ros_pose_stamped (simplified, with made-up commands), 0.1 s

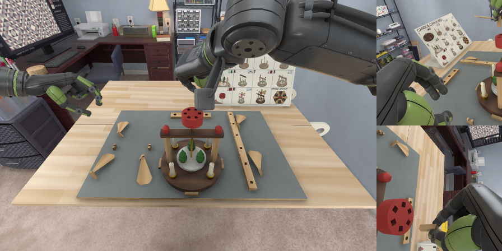R 463 -24 295, 47 -25 -85, 51 86 4, 0, tips 15 39 124, 16 56 125, 6 45 63, -10 43 56, -22 42 51. L 473 270 240, -2 -56 -83, -71 59 -38, 23, tips 14 -27 124, 24 -66 125, 6 -66 125, -10 -40 66, -21 -39 60. Base. Head 0 42. Camera 106 3 500, 74 0 -67, 0 -100 0
right_pose: {position: {x: 0.4630, y: -0.0240, z: 0.2954}, orientation: {x: 0.261, y: 0.925, z: -0.058, w: 0.272}}
right_gripper: {position: 0.0000}
right_thumb: {thumb_x: 0.0151, thumb_y: 0.0386, thumb_z: 0.1240}
right_index: {index_x: 0.0160, index_y: 0.0562, index_z: 0.1252}
right_middle: {middle_x: 0.0062, middle_y: 0.0452, middle_z: 0.0627}
right_ring: {ring_x: -0.0103, ring_y: 0.0427, ring_z: 0.0558}
right_little: {little_x: -0.0222, little_y: 0.0420, little_z: 0.0510}
left_pose: {position: {x: 0.4734, y: 0.2696, z: 0.2397}, orientation: {x: 0.368, y: -0.883, z: 0.265, w: 0.121}}
left_gripper: {position: 0.0235}
left_thumb: {thumb_x: 0.0144, thumb_y: -0.0274, thumb_z: 0.1243}
left_index: {index_x: 0.0238, index_y: -0.0660, index_z: 0.1250}
left_middle: {middle_x: 0.0061, middle_y: -0.0657, middle_z: 0.1247}
left_ring: {ring_x: -0.0099, ring_y: -0.0402, ring_z: 0.0660}
left_little: {little_x: -0.0214, little_y: -0.0387, little_z: 0.0595}
base: {forward: 0.0000, left: 0.0000, turn_left: 0.000}
head: {pan: 0.002, tilt: 0.730}

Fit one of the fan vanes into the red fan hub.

right_pose: {position: {x: 0.4593, y: -0.0166, z: 0.2847}, orientation: {x: 0.268, y: 0.922, z: -0.053, w: 0.276}}
right_thumb: {thumb_x: 0.0170, thumb_y: 0.0522, thumb_z: 0.1195}
right_index: {index_x: 0.0189, index_y: 0.0428, index_z: 0.1204}
right_middle: {middle_x: 0.0062, middle_y: 0.0452, middle_z: 0.0626}
right_ring: {ring_x: -0.0105, ring_y: 0.0425, ring_z: 0.0558}
right_little: {little_x: -0.0217, little_y: 0.0421, little_z: 0.0512}
left_pose: {position: {x: 0.4737, y: 0.2693, z: 0.2398}, orientation: {x: 0.368, y: -0.883, z: 0.264, w: 0.121}}
left_thumb: {thumb_x: 0.0145, thumb_y: -0.0276, thumb_z: 0.1243}
left_index: {index_x: 0.0239, index_y: -0.0662, index_z: 0.1251}
left_middle: {middle_x: 0.0060, middle_y: -0.0663, middle_z: 0.1248}
left_ring: {ring_x: -0.0099, ring_y: -0.0404, ring_z: 0.0655}
left_little: {little_x: -0.0212, little_y: -0.0391, little_z: 0.0593}
base: {forward: 0.0000, left: -0.0001, turn_left: 0.000}
